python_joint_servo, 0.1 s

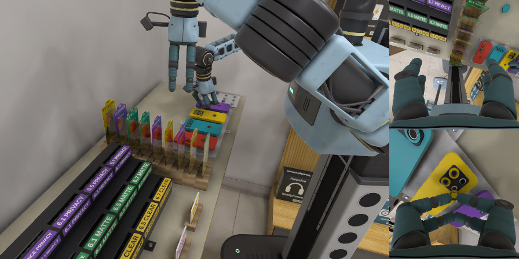R joints 53 87 -69 124 -99 87 -81, 328 -370 54, -15 -8 -98, 48 -88 0, 6, tips 19 -11 109, 19 11 110, -19 6 107, -19 -5 107. L joints 122 18 -94 87 -60 98 -20, 428 20 336, 0 0 -100, 0 -100 0, 112, tips 19 66 131, 19 -66 131, -19 -66 131, -19 66 131. Torso joints 672. Base. Camera 417 627 568, -4 -85 -53, -100 1 7
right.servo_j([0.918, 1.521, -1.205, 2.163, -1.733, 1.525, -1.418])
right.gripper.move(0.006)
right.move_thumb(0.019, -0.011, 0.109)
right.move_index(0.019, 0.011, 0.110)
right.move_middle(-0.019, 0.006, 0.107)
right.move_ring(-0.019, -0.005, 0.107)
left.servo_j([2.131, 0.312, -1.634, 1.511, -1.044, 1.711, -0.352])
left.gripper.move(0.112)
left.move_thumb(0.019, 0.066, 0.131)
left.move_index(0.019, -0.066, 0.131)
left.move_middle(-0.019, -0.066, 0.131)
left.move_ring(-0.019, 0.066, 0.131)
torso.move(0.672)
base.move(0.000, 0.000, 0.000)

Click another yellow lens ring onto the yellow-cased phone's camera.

right.servo_j([0.895, 1.506, -1.223, 2.145, -1.762, 1.494, -1.425])
right.gripper.move(0.000)
right.move_thumb(0.019, -0.003, 0.104)
right.move_index(0.019, -0.004, 0.098)
right.move_middle(-0.019, -0.003, 0.100)
right.move_ring(-0.019, 0.004, 0.100)
